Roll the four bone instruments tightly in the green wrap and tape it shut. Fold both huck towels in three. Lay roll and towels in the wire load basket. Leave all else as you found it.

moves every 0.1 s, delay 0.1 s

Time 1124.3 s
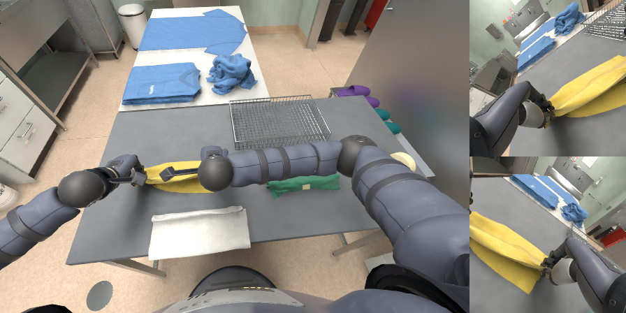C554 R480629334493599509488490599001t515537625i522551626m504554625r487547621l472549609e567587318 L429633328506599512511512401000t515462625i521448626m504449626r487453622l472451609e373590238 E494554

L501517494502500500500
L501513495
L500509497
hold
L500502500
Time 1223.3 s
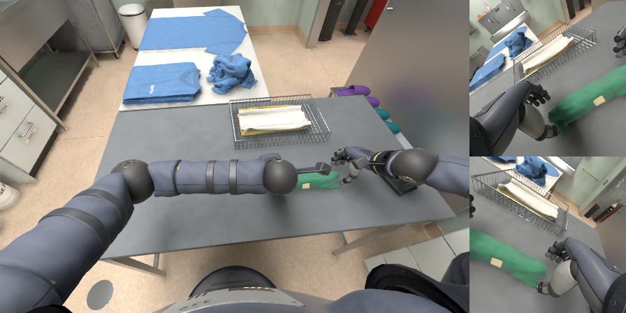C554 R584633337486599499496500600056t515512624i521582625m504582625r488582621l472585610e638549257 L531633331514599501509500400056t515489624i521418625m504418626r487417621l472415610e446591304 E494554

hold
hold
R500502499 L500502499
R501504499500500499500 L500505499
R500505499 L500506499
R500506499 L500506499
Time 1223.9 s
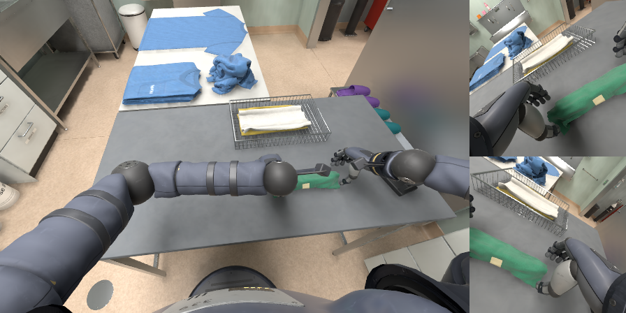C554 R584634337486599499496500600056t515512624i521582625m504582625r488582621l472585610e638549257 L531634331514599501509500400056t515489624i521418625m504418626r487417621l472415610e446592304 E494554

R500506499 L499506499
R500506499 L499506500
R500506500 L500505500e500499500
R500506500 L500505500e500499500
R500506500 L500505500e500501499
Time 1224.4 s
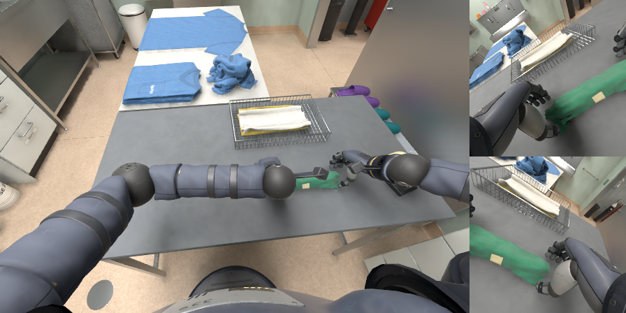C554 R584638336486599499496500600056t515512624i521582625m504582625r488582621l472585610e637551259 L531638330514599501509500400056t515489624i521418625m504418626r487417621l472415610e446593303 E494554

R499505499 L499506500e500502499
R499505499 L499506499
R500505500 L500506499
R500505500 L500506500
R500505500 L500505500
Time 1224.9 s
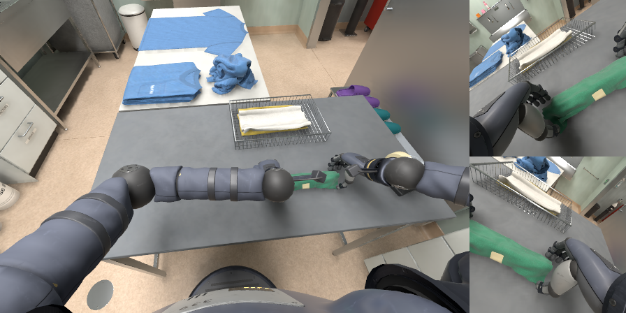C554 R584641336486599499496500600056t515511624i521582625m504582625r488582621l472585610e637552260 L531641330514599501509500400056t515489624i521418625m504418626r487417621l472415610e445594302 E494554

R500505500 L500504500
R500503500 L500503500
hold
hold
hold
R499500500501500500500
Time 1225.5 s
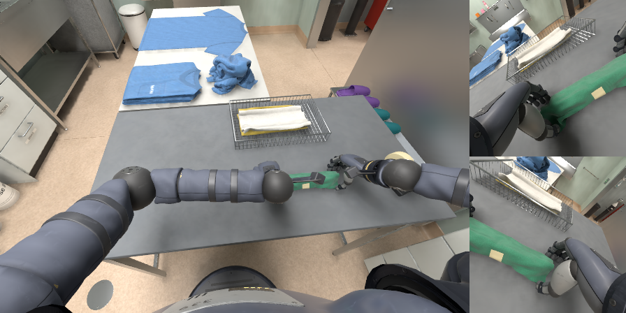C554 R584643336486599499496500600056t515512624i521582625m504582625r488582621l472585610e637552261 L531643330514599501509500400056t515489624i521418625m504418626r487417621l472415610e445595302 E494554

R499501500 L499501500500499500500
L499502500
L500502500
R499501500 L500502500
R499502500 L500502500
